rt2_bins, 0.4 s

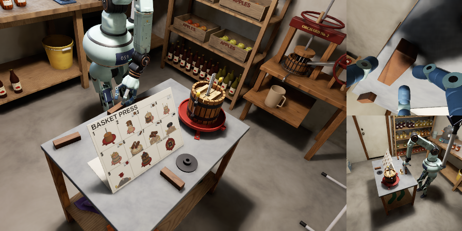R 362 -240 794, 3 -47 -88, 99 15 -4, 44, tips 0 -48 147, 18 11 146, -18 10 146. Base. Camera 1146 -897 1634, -42 62 -66, 74 66 15

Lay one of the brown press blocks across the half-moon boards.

0 130 120 109 128 128 128 176 128 128 128 128 128 128 128 128 128 128 128 128
